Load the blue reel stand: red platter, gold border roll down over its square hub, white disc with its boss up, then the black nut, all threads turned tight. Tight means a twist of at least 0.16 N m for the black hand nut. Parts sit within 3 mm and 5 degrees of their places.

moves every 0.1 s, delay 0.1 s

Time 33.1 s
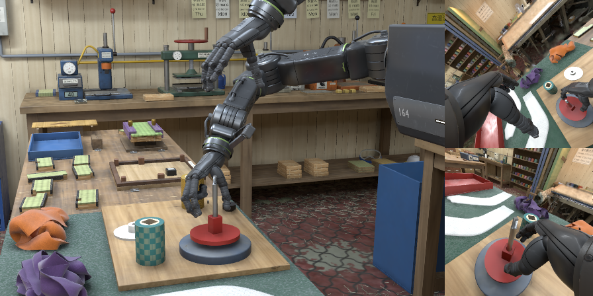C513 R497592519524590463416500445064t512501604i520578606m505578605r492535554l482533549e534533617 L508530496500600500595500532081t513510603i518411604m503410605r489410602l476412586e582475448

R490478543506483508500
R491481544506482509500
R492484545507481509500
R493488546507481509500
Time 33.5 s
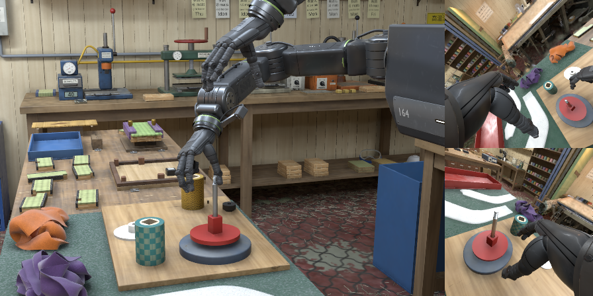C513 R493585535521594474430496429070t513498604i520581605m505581605r492534555l482533550e540529626 L508530496500600500595500532081t513510603i518411604m503410605r489410602l476412586e582475448

R494493547507481509500
R494498548506482509500e514496516
R494502548506482509500e513497514
R493506548507482509500
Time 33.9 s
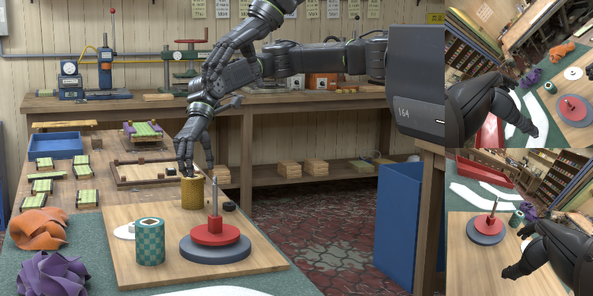C513 R490583553515598486449495414070t513498604i520581605m505581605r492534555l482533550e546528633 L508530496500600500595500532081t513510603i518411604m503410605r489410602l476412586e582475448

R494509547507482509500
R493510545507482509500
R494509539506484508500
R496507531505488506500
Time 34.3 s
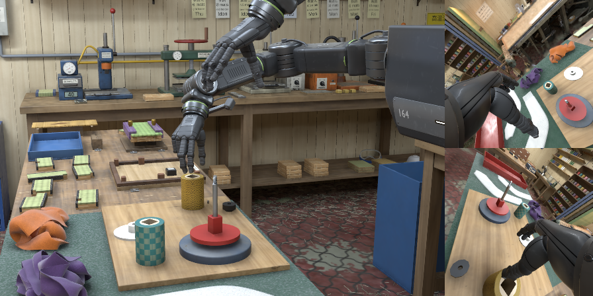C513 R487586570505600496469497405070t513498604i520581605m505581605r492534555l482533550e549529636 L508530496500600500595500532081t513510603i518411604m503410605r489410602l476412586e582475448

R498505521504492504500
R499503513502495503500
R500501507
R500500503501499501500
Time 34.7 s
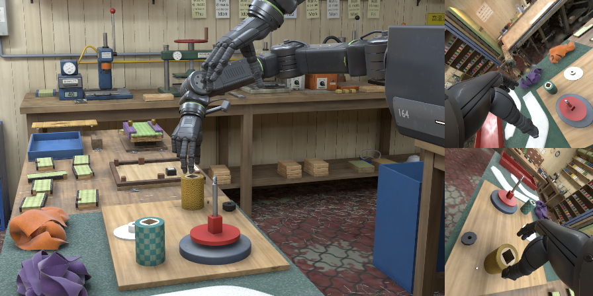C513 R485589578500600500479500402070t513498604i520581605m505581605r492534555l482533550e551529637 L508530496500600500595500532081t513510603i518411604m503410605r489410602l476412586e582475448

hold
R501499499
hold
hold
R501510499t500502500m500499500
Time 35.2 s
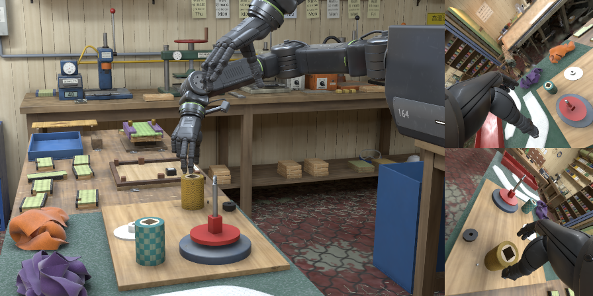C513 R485589578500600500480500402070t513498604i520581605m505581605r492534555l482533550e550529637 L508530496500600500595500532081t513510603i518411604m503410605r489410602l476412586e582475448

R501521499t500508501i500497500m500497500
R501526499t500503500i500498500m500498500
R502522499t500504500m500498500
R502515499t500510500i500495501m500495500r500500499l500500499
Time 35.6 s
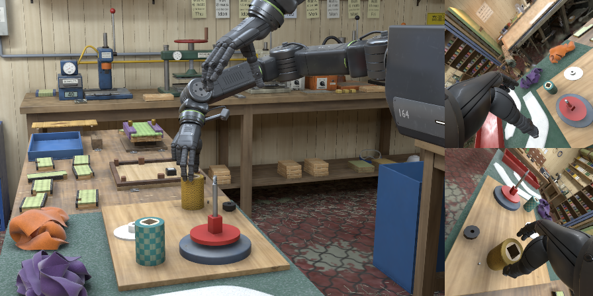C513 R485596578500600500480500402063t513503605i520579605m505579605r492534555l482533550e549532636 L508530496500600500595500532081t513510603i518411604m503410605r489410602l476412586e582475448

R502508499t500504500i500495500r500500501l500499500
R501504499t500504500m500495500
R501501499t500497500m500495500r500500501l500500501
Ri500496500m500495500
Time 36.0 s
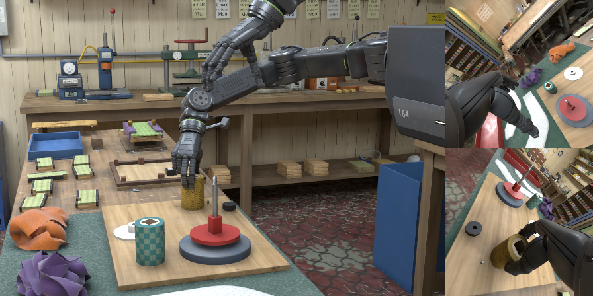C513 R485599578500600500480500402053t513507605i520574606m505573605r492534556l482532550e549533635 L508530496500600500595500532081t513510603i518411604m503410605r489410602l476412586e582475448

Rm500495500
Ri500496500m500501500
Ri500496500
Ri500501500m500499500
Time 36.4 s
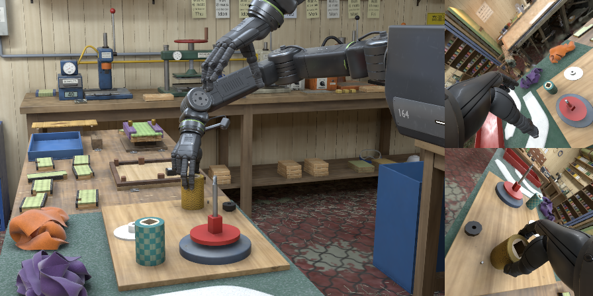C513 R485599578500600500480500402053t513505605i520570606m505571605r492534556l482533550e549533635 L508530496500600500595500532081t513510603i518411604m503410605r489410602l476412586e582475448

Rt500509500i500497500m500494499r500500499l500500499
Rt501517499i499493499m500490498r500500497l500500498
R502494497t501522498i499489499m500489498l501500498
R503485494500501500500l501500498
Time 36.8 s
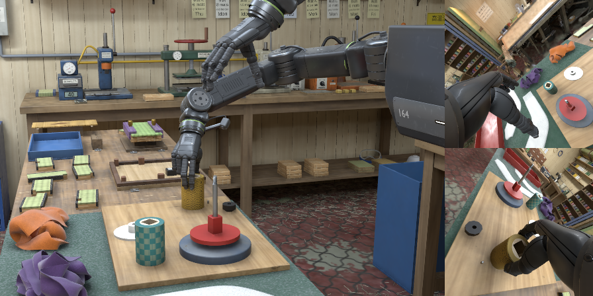C513 R485599578500600500480500402050t513507605i520570605m505569605r492534554l482533549e549533635 L508530496500600500595500532081t513510603i518411604m503410605r489410602l476412586e582475448

R505475483500503500500t501522497i499489499m500489498r500500498l501501498
R508467468500505500500r500500498e495488497
R511462455500506500500r500500498l500500498
R512459450500507500500r500500498l500500498
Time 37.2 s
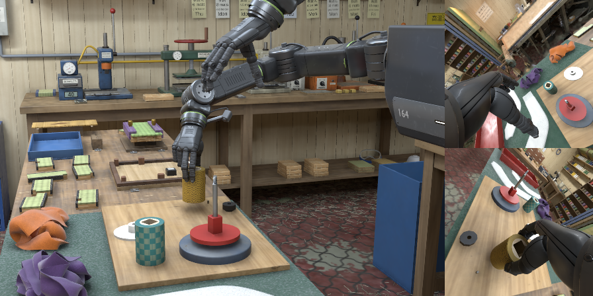C513 R487590571500600500476501403049t513507605i520569605m505569605r492534552l483534547e548529635 L508530496500600500595500532081t513510603i518411604m503410605r489410602l476412586e582475448

R512459449500508500500
R512458449500508500500r500500498l500500498
R513459449500508500500
R513459448499508500500e480484477
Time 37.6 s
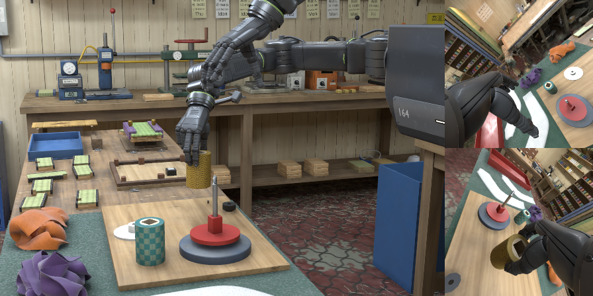C513 R491576552500600501466501406049t513507605i520569605m505569605r492534549l482534544e543525630 L508530496500600500595500532081t513510603i518411604m503410605r489410602l476412586e582475448

R514461446499508500500r500501499l500501499e479482474
R514464445499508500500e477481468
R514469443500508500500
R514475442500508500500
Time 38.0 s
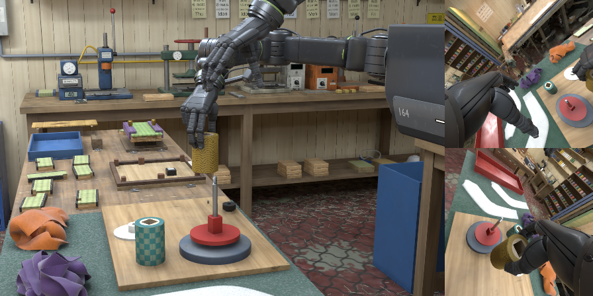C513 R495562533500600501457501410049t513507605i520569605m505569605r492534548l482534543e535518619 L508530496500600500595500532081t513510603i518411604m503410605r489410602l476412586e582475448

R513483447500507500500r500501499
R511491457499505501500
R508497471499504501500
R505501483
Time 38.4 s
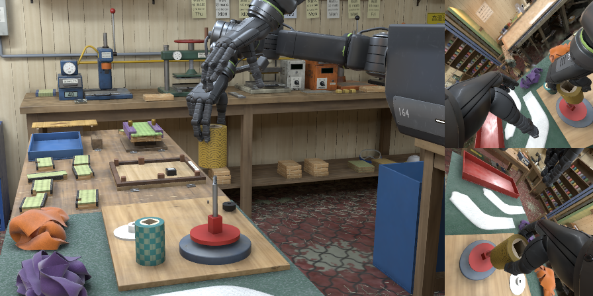C513 R499557515500600501450501413049t513507605i520569605m505569605r492535548l482535543e529515607 L508530496500600500595500532081t513510603i518411604m503410605r489410602l476412586e582475448

R503503492
R502503497
hold
hold
